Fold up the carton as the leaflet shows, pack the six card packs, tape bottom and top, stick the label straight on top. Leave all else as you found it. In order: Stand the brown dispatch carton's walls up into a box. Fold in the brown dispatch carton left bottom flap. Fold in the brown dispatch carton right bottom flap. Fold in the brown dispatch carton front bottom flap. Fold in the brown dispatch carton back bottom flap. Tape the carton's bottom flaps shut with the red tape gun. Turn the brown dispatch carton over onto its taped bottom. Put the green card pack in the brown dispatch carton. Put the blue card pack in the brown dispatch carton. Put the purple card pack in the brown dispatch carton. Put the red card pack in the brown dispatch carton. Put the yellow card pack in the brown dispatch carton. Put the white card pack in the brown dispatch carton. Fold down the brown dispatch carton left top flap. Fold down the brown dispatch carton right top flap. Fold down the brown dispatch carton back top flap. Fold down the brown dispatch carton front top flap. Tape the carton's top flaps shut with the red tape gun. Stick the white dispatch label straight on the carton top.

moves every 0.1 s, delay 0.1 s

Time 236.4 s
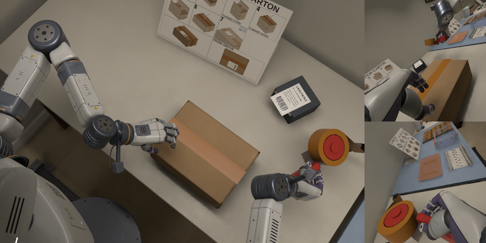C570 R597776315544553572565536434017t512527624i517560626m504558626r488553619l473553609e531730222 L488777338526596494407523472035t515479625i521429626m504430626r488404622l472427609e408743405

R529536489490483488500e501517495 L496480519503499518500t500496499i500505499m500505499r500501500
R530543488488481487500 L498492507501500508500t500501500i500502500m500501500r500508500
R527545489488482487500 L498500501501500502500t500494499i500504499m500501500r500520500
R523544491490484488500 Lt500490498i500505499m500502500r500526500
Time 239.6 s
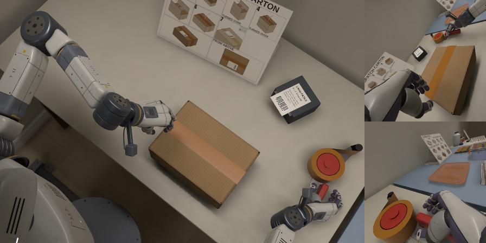C570 R616814307531564570592498461052t515513624i520579625m504579625r487579622l472579610e532750224 L485769346500600500404500472024t515473624i521434626m504434625r488433622l472431609e409732404

R494471496502501502500t500507500m500495500r500495500
R487456501505505504500i500495500m500495500r500495500l500495500
R479456516510514509500t500501500i500499500m499500500r500497500l500497500
R473463530514521513500t501510498i500495499m500498499e503485516 Le500500500
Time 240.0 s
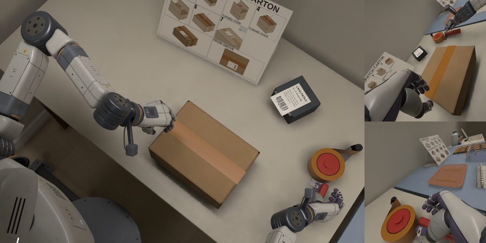C570 R613803307532562572591502458040t515519624i521575625m504575625r487575622l472577609e531745220 L485769346500600500404500472024t515473624i521434626m504434625r488433622l472431609e409732404

R470466540516524515500t500502500i500499500m500499500e504486528
R470468541516525515500t501510498i500494499m500496499e504488536
R468469542517525515500t500499500i500500501m500500501e502488540
R468473542517525515500t500508499i500495500m500498500
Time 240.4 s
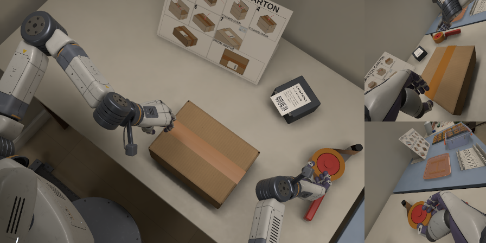C570 R602788321545553572570530435032t515525623i521571625m504573625r487572622l472575609e533739229 L485769346500600500404500472024t515473624i521434626m504434625r488433622l472431609e409732404

R468481543518527516500t499494502i500502501m500500501
R468489544520528517500i500502500
R467498543522529518500
R468503542523529519500
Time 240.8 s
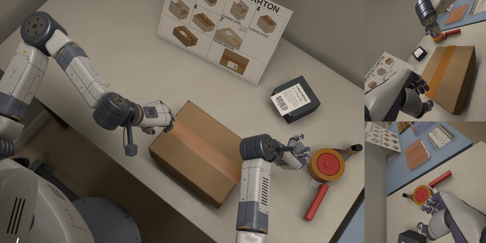C570 R590779339561545565532561428032t515524624i521571626m504572625r487572622l472575609e532737249 L485769346500600500404500472024t515473624i521434626m504434625r488433622l472431609e409732404

R467506544523530519500
R467507544523530519500
R468508543523529518500
R474512538521525515500
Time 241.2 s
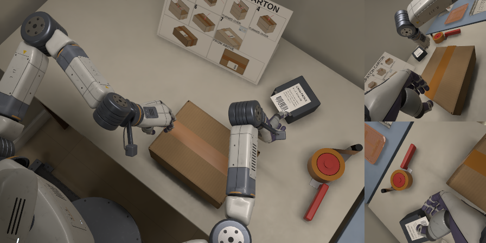C570 R577781357575544550484585450035t515522625i521572625m504572625r487572622l472575609e527741269 L485769346500600500404500472024t515473624i521434626m504434625r488433622l472431609e409732404

R484520530517518508500
R496528520513511500500
R505535512510504493500
R511539507507500490500
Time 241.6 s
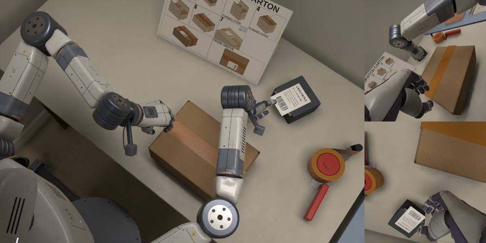C570 R570789370582542539463591481035t515522625i521572625m504572625r487572622l472575609e522747281 L485769346500600500404500472024t515473624i521434626m504434625r488433622l472431609e409732404

R513541506506499489500
R510533505504499490500
R505518502502499494500
hold
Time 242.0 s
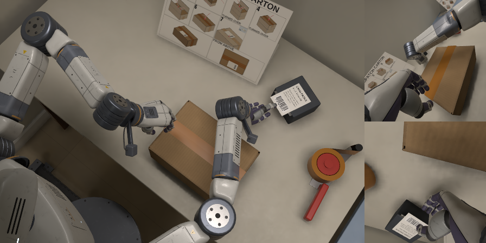C570 R575804373587526541476596489035t515522625i521572625m504572625r487572622l472575609e521756281 L485769346500600500404500472024t515473624i521434626m504434625r488433622l472431609e409732404

hold
hold
R508501504502499496500
R515501508503499494500
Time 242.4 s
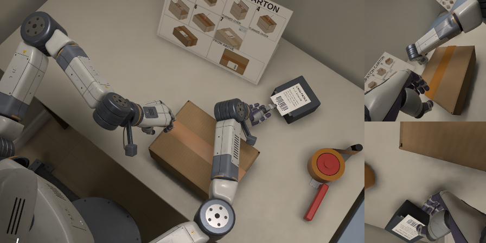C570 R575805373587524542478597489035t515522625i521572625m504572625r487572622l472575609e521757281 L485769346500600500404500472024t515473624i521434626m504434625r488433622l472431609e409732404

R516501509502499495500
R513499507
R508499503
R503499501
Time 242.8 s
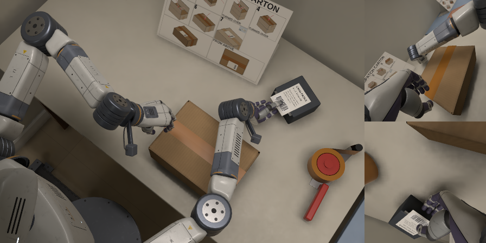C570 R581805376588518543484598492035t515522625i521572625m504572625r487572622l472575609e519758284 L485769346500600500404500472024t515473624i521434626m504434625r488433622l472431609e409732404

hold
R500500500t500507500i500495500m500495500r500495500l500495500
hold
Rt500506500i500495500m500494500r500495500l500495500
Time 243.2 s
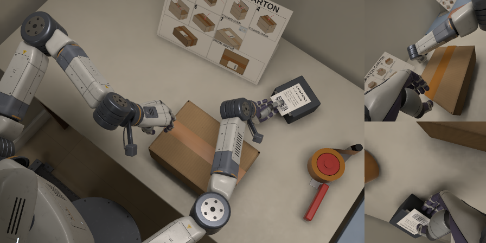C570 R582805376588517544485598492029t515525625i521569625m504569626r487570622l472572609e519758285 L485769346500600500404500472024t515473624i521434626m504434625r488433622l472431609e409732404

Rt500506500i500495500m500494500r500495500l500495500
Ri500495500m500494500r500495500l500495500
Rt500505500i500495500m500494500r500495500l500495500
Rt500506500i500495500m500494500r500495500l500495500
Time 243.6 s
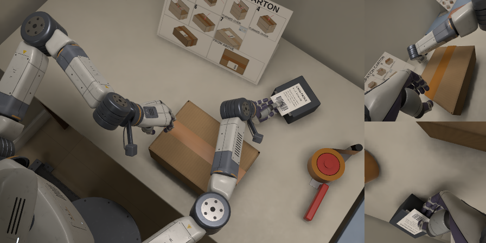C570 R582805376588517544484598492016t515532625i521563625m504562626r487563622l472566609e519758285 L485769346500600500404500472024t515473624i521434626m504434625r488433622l472431609e409732404

Rt500506500i500495500m500494500r500495500l500495500
Rt500506500i500494500m500494500r500495500l500495500
Rt500506500i500494500m500494500r500495500l500495500
Rt500505500i500494500m500495500r500495500l500495500
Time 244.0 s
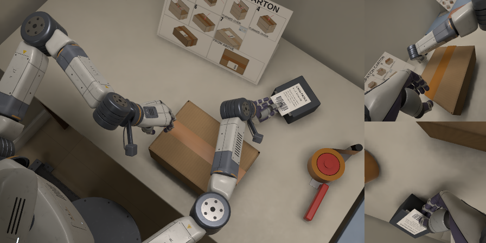C570 R582805376588517544484598492002t515539625i521557626m504555626r487557622l472560609e519758285 L485769346500600500404500472024t515473624i521434626m504434625r488433622l472431609e409732404

Rt500503499i500498499m500499499r500492500l500492500
Rt501507497i500498498m500498498
Rt501511496i500497498
hold
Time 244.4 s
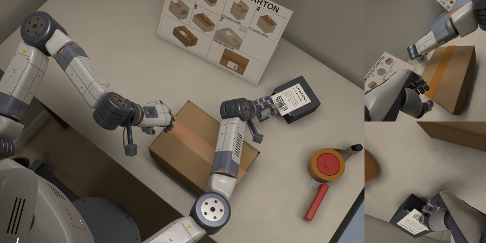C570 R582805376588517544485598492000t515541625i521553625m504553625r487549622l472551609e519758285 L485769346500600500404500472024t515473624i521434626m504434625r488433622l472431609e409732404

R499499499t501509497m501497499
R494491497499500503500
R489479494497500506500m500496498
R480467490496500509500i499495498m500495497
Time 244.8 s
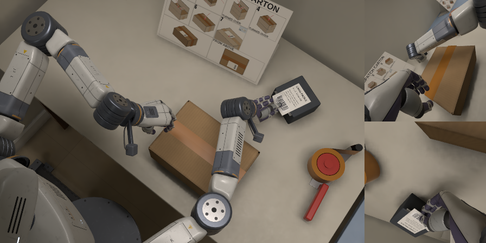C570 R581802376588520543482598491000t515543624i521554625m504554626r487549622l472551609e519757284 L486769347500600500404500472024t515473624i521434626m504434625r488433622l472431609e409732404

R476457487495500510500
R474452486494500512500
R472451486493499512500
R471457482492494511500
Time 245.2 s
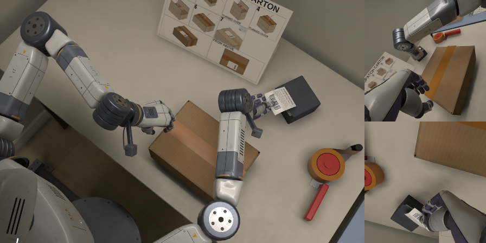C570 R571785370583537542467593484000t515543624i521555625m504553625r487549622l472551609e523748279 L485769346500600500404500472024t515473624i521434626m504434625r488433622l472431609e409732404

R470467478491486508500
R471478474491476505500e514486468
R472487472491468502500
R473493470491465501500
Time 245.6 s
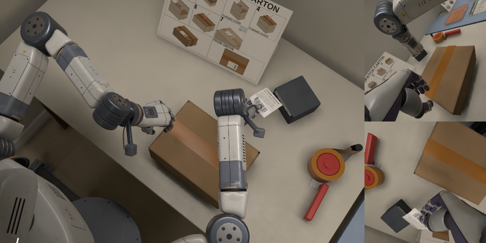C570 R557774362567550555465586464000t515543624i521554625m504553625r487549622l472551609e527740270 L485769346500600500404500472024t515473624i521434626m504434625r488433622l472431609e409733404

R472494471491464501500
R472495471490463501500
R471495472490463501500
R472495472491463501500
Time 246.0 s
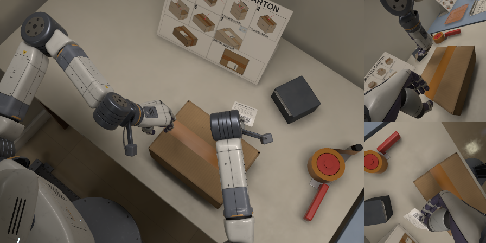C570 R544771351531559574490580440000t515543624i521554625m504553625r487549622l472551609e532738254 L485769346500600500404500472024t515473624i521434626m504434625r488433622l472431609e409733404

R472494473491463501500
R472494474491463501500
R471495475491463501500
R471495475491463501500
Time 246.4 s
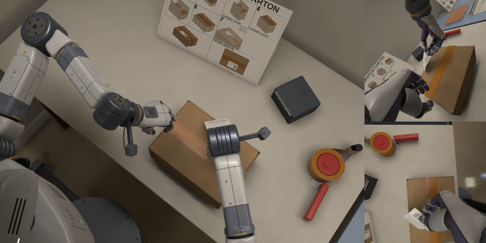C570 R530770340491569572522572434000t515543624i521554625m504553625r487549622l472551609e533738245 L485769346500600500404500472024t515473624i521434626m504434625r488433622l472431609e409733404

R471495475491463501500t500506498
R471495476491463501500e500493496
R472496478491465501500e500490496
R482497486494478501500e499489500
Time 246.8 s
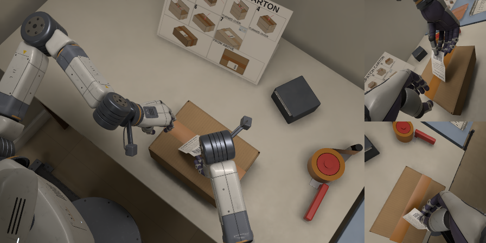C570 R516767329457576548554564446000t515542624i521554625m504553625r487549622l472551609e533736241 L485769346500600500404500472024t515473624i521434626m504434625r488433622l472431609e409732404

R494500495498492500500
R500500500
hold
R500501500500500500500
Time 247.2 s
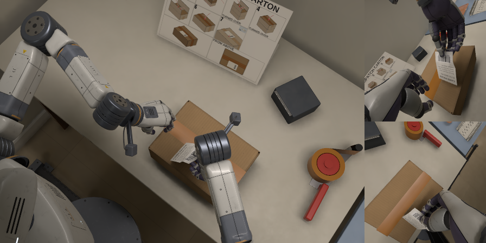C570 R513767326451578539561563452000t515542624i521554625m504553625r487549622l472551609e533734240 L485769346500600500404500472024t515473624i521434626m504434625r488433622l472431609e409732404

R497509501504497497500
R496517502508495494500
R501520498507496495500
R508518493
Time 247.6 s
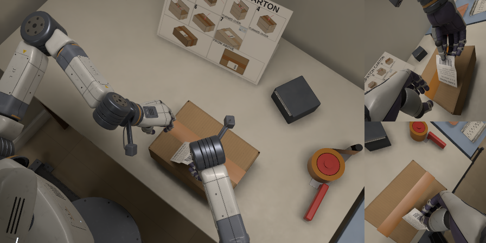C570 R512772327453578542567562459000t515542624i521554625m504553625r487549622l472551609e533736238 L485769346500600500404500472024t515473624i521434626m504434625r488433622l472431609e409732404

R512518491 L502501498
R512518492 L506505495
R509517493 L518517486
R507517495 L531529477
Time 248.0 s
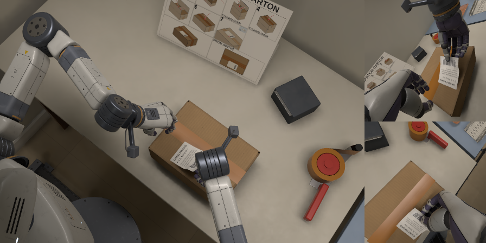C570 R516780323453577543567562460000t515542624i521554625m504553625r487549622l472551609e533740232 L487771345500600500404500472024t515473624i521434626m504434625r488433622l472431609e411732403

R506518496 L538535472
R506517496 L536536473
R503513497 L526531480e528515482
R501509499 L516526487e518511487
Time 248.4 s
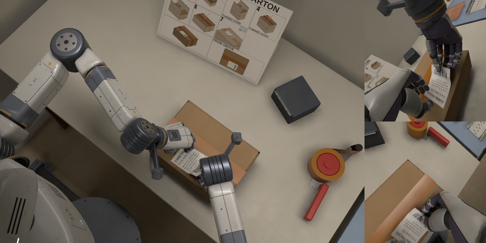C570 R519787321453577543567563460000t515542624i521554625m504553625r487549622l472551609e533743229 L501785333499600500404499472024t515473624i521434626m504434625r488433622l472431609e426739395

R500505499 L508518494
L502513498
L500507500
hold
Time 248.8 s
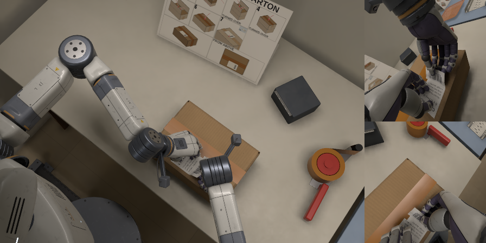C570 R519788321454577543567562460000t515542624i521555625m504553625r487549622l472551609e533745229 L504791331500600500404500472023t515473624i521435625m504434625r488433622l472431609e431743392

Li500499500
hold
Rt500505499i500496499m500497499 Li501498500
Rt500502500i500499500m500499500
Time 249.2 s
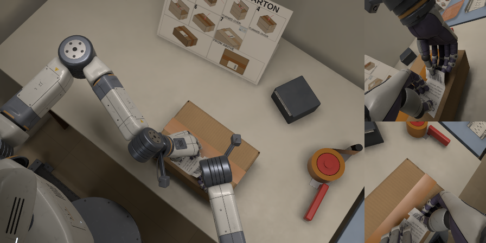C570 R519788321454577543567562460000t515542624i521554625m504553625r487549622l472551609e533745229 L504791331500600500404500472023t515472624i521434625m504434625r488433622l472431609e431743392

R500499500t500499500i500501500m500501500r500501500l500501500 Lt501501501
Rt500497500i500503500m500503500r500504500l500504500
Rt500495500i500505500m500505500r500506500l500505500 Lt501496500i499502500m500501500
Rt500489500i500511500m500509500r500514501l500513500 Lt501493498i499504499
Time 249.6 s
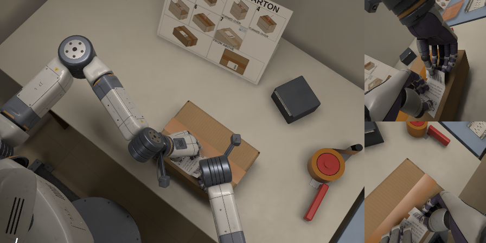C570 R519788321454577543567562460000t515541624i521556626m504555626r487550622l472552609e533744229 L504791331500600500404500472024t515472624i522433625m504434625r488433622l472431609e431743392

Ri500511499m500507499r500511500l500510500 Lm500502500
Ri500509499r500508500l500507500 Lt501496499i500502500m500501500
Rl500503500 Lt500500501i500500501
Ri500501500 Lt500502501i500498501
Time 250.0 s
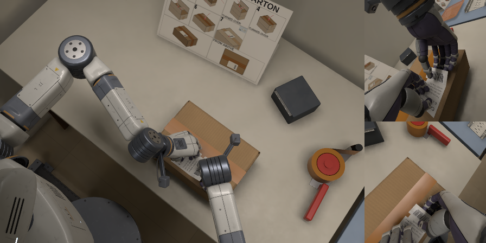C570 R518788321453577543567563460020t515531624i521568625m504563625r487563622l472564609e533745229 L504791331501600500404501472016t515467623i521437624m504436624r488433622l472431609e431743392

Ri500495501 Lm500499501
Ri500494501 Lt500503501
R503499500 Lt500504501m500499500
R503499499 Li500497501
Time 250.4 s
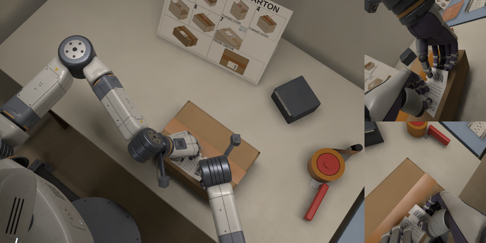C570 R518788321454577543567562460019t516530624i521565626m504563625r487564622l472565609e533744229 L504791331501600500404501472015t515467623i521437625m504436625r488433622l472431609e431743392

R504499498
R506498497 Lt500505501
R507498495 Lm500499500
R509497494i500500499
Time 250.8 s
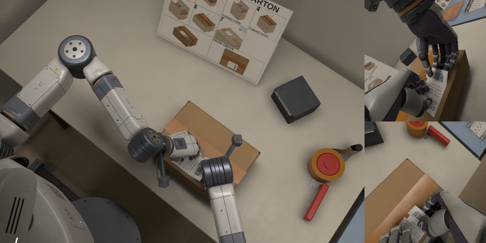C570 R519788321453577543567563460018t516530624i521563626m504564625r487564622l472565609e533744228 L505791331501600500404501472017t516468623i521437625m504435625r488433622l472431609e431743392

R509497494
L499505501
hold
hold
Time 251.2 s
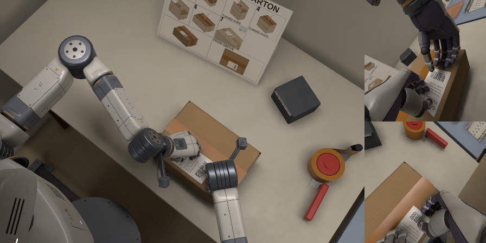C570 R522787318454577543567562460018t516530625i521563625m504564625r487564622l472565609e532744226 L505791331501600500404501472018t516468623i521437625m504434625r488433622l472431609e431743392

hold
R513492491
R525484482
R528483479
R524488482
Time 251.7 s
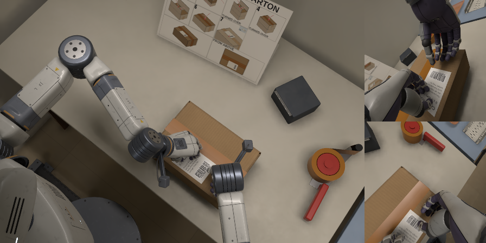C570 R527784315454577543567562460018t516530625i521563625m504564625r487564622l472565609e531743222 L505791331501600500404501472018t516468623i521437625m504434625r488433622l472431609e431743392

R522493485
R520496486
R519497486e497497489
R519496486e497496490
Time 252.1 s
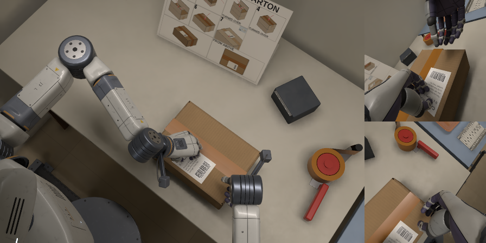C570 R536780307454577543567563460018t516530625i521563625m504564625r487564622l472565609e530742216 L505791331501600500404501472018t516468623i521437625m504434625r488433622l472431609e431743392

R519496487e497497490
R519497487
R519497486
R520497486
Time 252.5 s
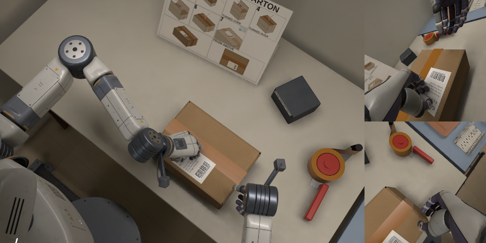C570 R543778301453577543567563460018t516530625i521563625m504564625r487564622l472565609e529741211 L505791331501600500404501472018t516468623i521437625m504434625r488433622l472431609e431743392

R519497487
R519498487
R519498486
R518498487
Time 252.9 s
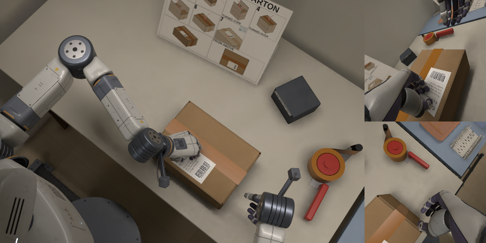C570 R551777295453577543567563460018t516530625i521563625m504564625r487564622l472565609e527741208 L505791331501600500404501472018t516468623i521437625m504434625r488433622l472431609e431743392

R512498492
hold
hold
hold
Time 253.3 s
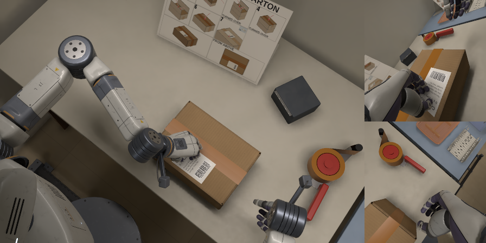C570 R556776291454577543567563460018t516530625i521563625m504564625r487564622l472565609e527741207 L505791331501600500404501472018t516469623i521437625m504434625r488433622l472431609e431743392

hold
hold
R500501501
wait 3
L508493497
L517484492
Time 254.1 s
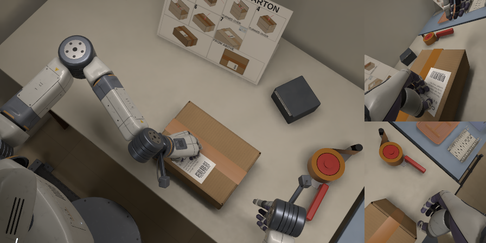C570 R556776291454577543567562460018t516530625i521563625m504564625r487564622l472565609e527741207 L505791331501600500404501472018t516469623i521437625m504434625r488433622l472431609e431743392

L524491485t500502501i500498500
L523507481
R500500500 L514514486t500501500
L504512494
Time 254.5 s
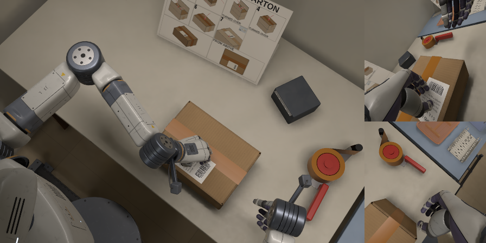C570 R556776291454577543567562460018t516530625i521563625m504564625r487564622l472565609e527741207 L513789325500600500404500472023t515472625i521434625m504434625r488433622l472431609e438742385

L499507499
hold
hold
hold
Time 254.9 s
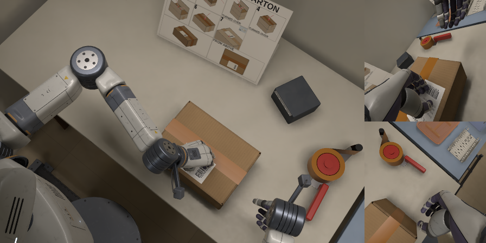C570 R556776292454577543567562460018t516530625i521563625m504564625r487564622l472565609e527741207 L514791323501600500404501472023t515472624i521433625m504434625r488433622l472431609e440744384

R502500500t499488500i500512501m500512501r500512500l500512500e500500499 L497487504t501515500i501487500m500487500r500489500l500488500e496488503
R503497499t499476500i500523501m500524501r501520500l499523500e499497498 L493468508t501531499i501476500m500475500r500480501l499479500
R505491496t500472500i500527500m500522501r501527500l500526498 L484458515t500529500i500473499m500477501r500481501l499479498
R506487494i500519499m500517499l501517497 L473463519t500515500i500484500m500484500r500485500l501488497
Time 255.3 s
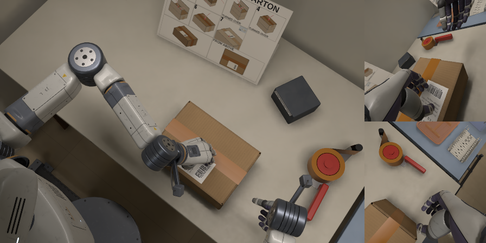C570 R557776291453577543567563460041t515519625i521575626m504575626r487575622l472578610e527741207 L513785325500600500404500472050t515486624i521421626m504421625r487422622l472418610e438739385

R508485494m500510499r500511499 L468466523i500495500r500490499l501494498
R509485495l500503499 L469467523t500499500
R509486494 L469467523
R508487494l500501500 L471469521
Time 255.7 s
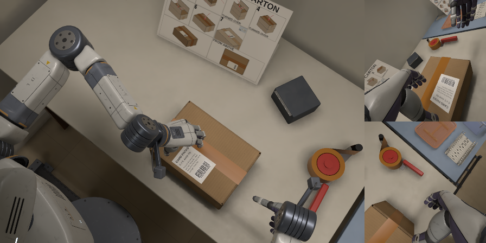C570 R560770289454577543567562460079t515500625i521594625m504593625r488594622l472595607e527739207 L501770334501600500404501472081t515501624i521405626m504406625r487406622l472407608e427732394

R505491495 L481480513
L493493505
hold
hold
